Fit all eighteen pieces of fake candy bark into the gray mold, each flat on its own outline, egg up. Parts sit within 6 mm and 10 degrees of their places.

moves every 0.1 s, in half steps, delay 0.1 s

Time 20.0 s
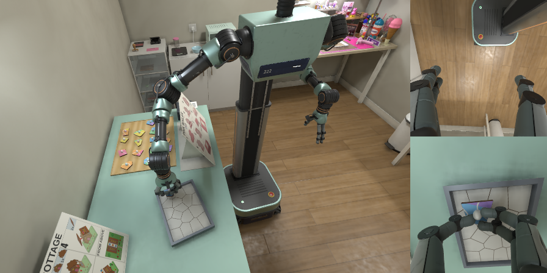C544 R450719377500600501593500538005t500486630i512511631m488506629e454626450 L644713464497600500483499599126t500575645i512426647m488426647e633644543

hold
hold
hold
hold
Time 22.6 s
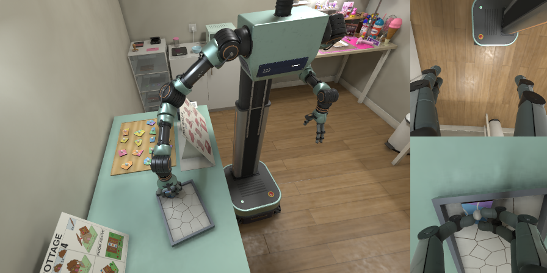C544 R450728381501600501593499536005t500486630i512511631m488506629e459634451 L644712465497600500483500599126t500575645i512426647m488426647e633644543

R503500501
R503502501
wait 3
Rt500501500i500497499
Rt500500501i500499500
R500500500t500498500i500502500m500502500
R500496500t500497500i500503500m500503500
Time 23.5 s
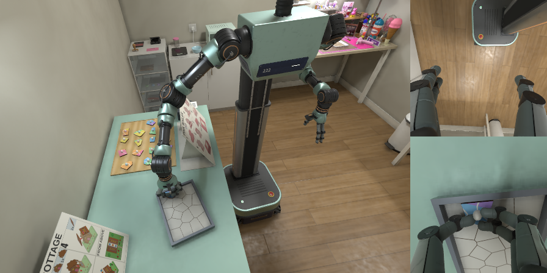C544 R450729380500600500593499536004t500486630i512510631m488506629e459634450 L644713465497600500483500599126t500575645i512426647m488426647e633644543

R500480500t500496500i500504500m500505500
R496464502t500492500i500508500m500511501
R482460508t500494500i500508500m500512501
R458466519m500510501
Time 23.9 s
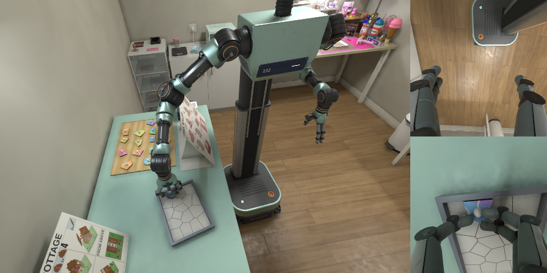C544 R450725380500600500593499536014t500482630i512515631m488511629e457631451 L644712465497600500483500599126t500575645i512426647m488426647e633644543

R420478531
R389488541
R374496545498502501500
R382496544
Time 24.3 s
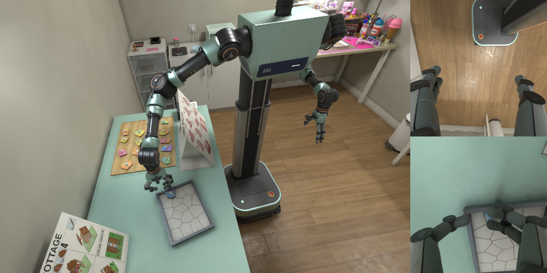C544 R438721385500600501593499536025t500478630i512521631m488520630e450621451 L644713465497600500483500599126t500575645i512426647m488426647e633644543

R408498534
R440498522
R473498512
hold
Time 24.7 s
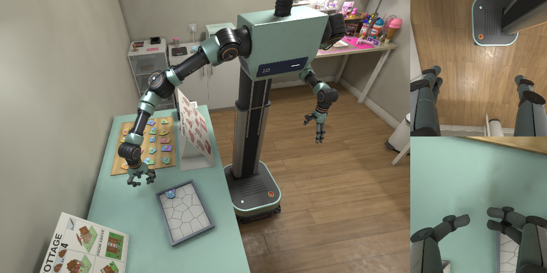C544 R415721393501600500594500535026t500478630i512521631m488521630e449619450 L644712465497600500483500599126t500575645i512426647m488426647e633644543

hold
hold
B497500496
B487500484
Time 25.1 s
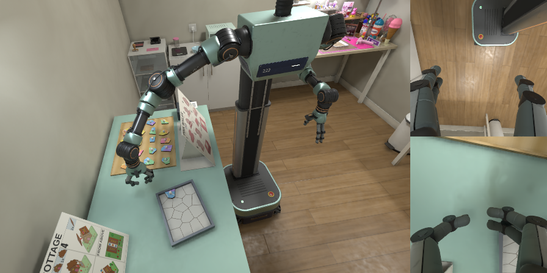C544 R414721393500600500594500535026t500478630i512521631m488521630e450619450 L644712465497600500483500599126t500575645i512426647m488426647e633644543

B473500466
B459500449
B451501438
B444501431
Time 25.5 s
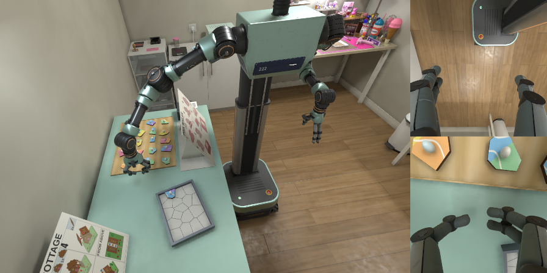C544 R407721409500600501596500529026t500478630i512521631m488521630e444619470 L641713466497600501489499599126t500575645i512426647m488426647e635644547

B444501430
B448501435
R506496495 B458501446
B469501459
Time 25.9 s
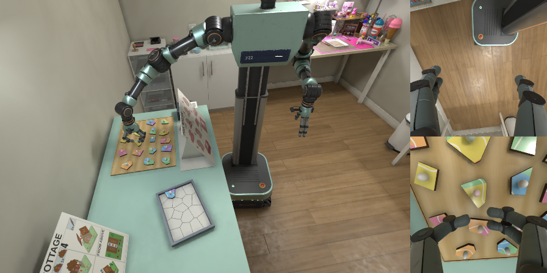C544 R389721467500600499599500510026t500478630i512521631m488521630e438619517 L630712478497600500508500600126t500575645i512426647m488426647e641644556

B484500479
hold
hold
hold
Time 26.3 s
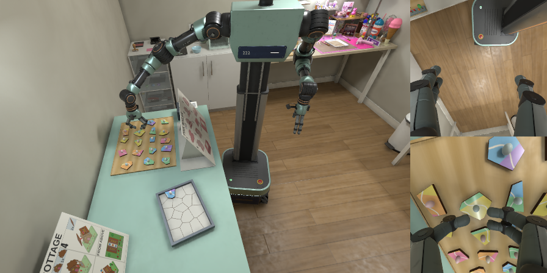C544 R386720496500600499600500500026t500478630i512521631m488521630e439619536 L626712483497600500518500598126t500575645i512426647m488426647e643645559

hold
hold
hold
hold
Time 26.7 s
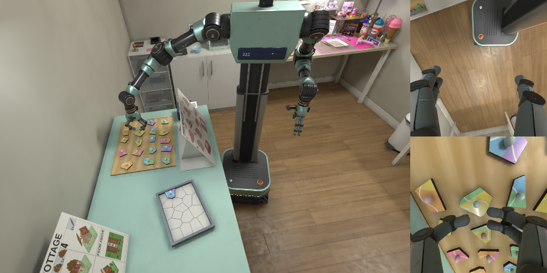C544 R385721494500600500600500501026t500478630i512521631m488521630e439619535 L626713482497600501518500598126t500575645i512426647m488426647e643644559

hold
hold
R500514500t500507499i500494499m500495500
R496528502
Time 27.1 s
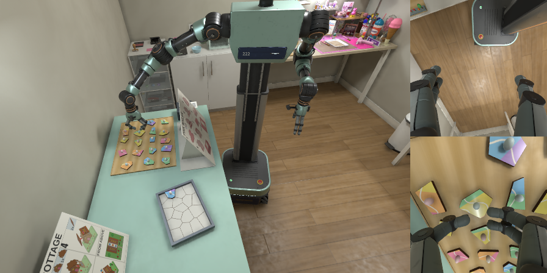C544 R385721495500600500600500501026t500478630i512521631m488521630e439619536 L626712482497600501518500598126t500575645i512426647m488426647e643644559

R499538503500502500500t500506500m500495500
R500534500t500503500i500495500m500495500
R503524501i500495500m500495500
R502514499t500502500i500495500m500495500
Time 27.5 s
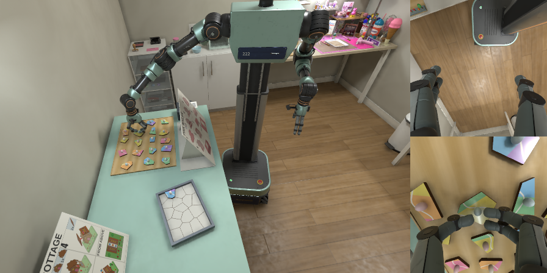C544 R385728495500600500600500500013t500484629i512515630m488515630e442627531 L626712482497600501518500598126t500575645i512426647m488426647e643644559

R503506501t500503500i500495500m500495500
Rt500504500i500495500m500495500
Rt500499500i500501500m500495500
Ri500501500m500495500
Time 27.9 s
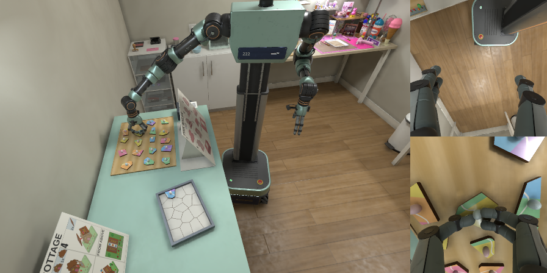C544 R385730495500600500600500500007t500486630i512511631m488509631e443629529 L626712482497600501518500598126t500575645i512426647m488426647e643644559

Rt500502499i500498499m500500499
Rt500504498i500496499m500500499
Ri500496498
Rt500504498i500496498m500499499
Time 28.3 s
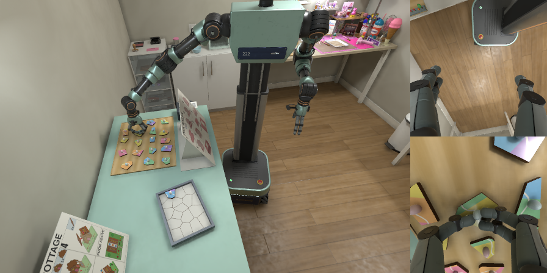C544 R385730495500600500600500500005t500486630i512511631m488507630e443629529 L626712482497600501518500598126t500575645i512426647m488426647e643644559

R501496502
hold
hold
R500498500
hold
